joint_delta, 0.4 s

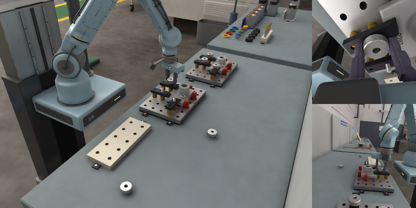R joints -32 30 13 121 -22 35 -29, 376 283 92, 0 -1 -100, 97 -25 0, 35. Torso joints 503. Base. Camera 871 -672 667, -42 72 -56, 86 51 0

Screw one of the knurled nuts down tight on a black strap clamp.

R397510367467641506885465 B500500500
